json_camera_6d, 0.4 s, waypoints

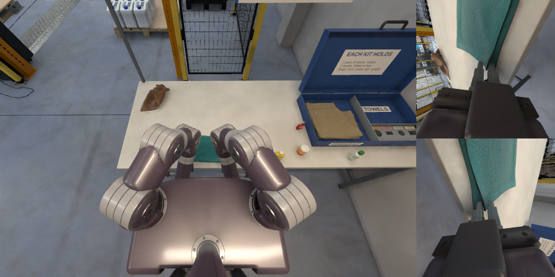R 119 132 983, 0 -33 94, 0 -94 -33, 14. L -126 124 987, 0 -35 94, 0 94 35, 13. Base. Head 0 62. Camera 1754, 0 -47 -88
{"right": {"position": [0.119, 0.132, 0.983], "rotation": [-1.000, 0.005, -0.001, -0.004, -0.943, -0.333], "gripper": 0.014}, "left": {"position": [-0.126, 0.124, 0.987], "rotation": [1.000, -0.003, -0.001, 0.003, 0.935, 0.354], "gripper": 0.013}, "base": [0.000, 0.000, 0.000], "head": [-0.001, 1.084]}

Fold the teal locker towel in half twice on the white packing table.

{"right": {"position": [0.119, 0.133, 0.980], "rotation": [-1.000, 0.005, 0.000, -0.005, -0.944, -0.331], "gripper": 0.014}, "left": {"position": [-0.126, 0.125, 0.985], "rotation": [1.000, -0.002, 0.000, 0.002, 0.936, 0.352], "gripper": 0.016}, "base": [0.000, 0.000, 0.000], "head": [-0.002, 1.084]}
